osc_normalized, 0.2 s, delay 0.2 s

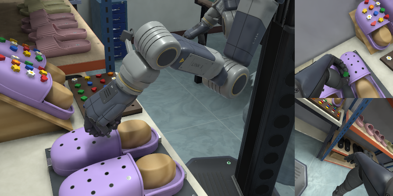R 139 -287 12, 0 0 -100, 100 0 0, 96, tips 15 -12 123, 21 106 124, 4 106 125, -13 107 122, -28 104 102. L 491 372 115, -4 -27 -96, -96 -25 12, 13, tips 16 -31 124, 24 -59 126, 6 -60 125, -10 -43 56, -22 -42 51. Base. Camera 456 934 523, -8 -86 -51, -100 9 1

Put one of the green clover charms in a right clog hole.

[0.000, 0.000, 0.000, 0.000, 0.000, 0.000, -1.00, 0.000, 0.000, 0.000, 0.000, 0.000, 0.000, 0.000, 0.000, 0.000, 0.000, 0.000, 0.000, 0.000, 0.000, 0.000, -0.001, -0.007, -0.031, 0.000, 0.000, 0.000, 1.00, 0.000, 0.000, 0.000, 0.000, 0.000, 0.000, 0.000, 0.000, 0.000, 0.000, 0.000, 0.000, 0.000, 0.000, 0.000, 0.000, 0.000, 0.000]
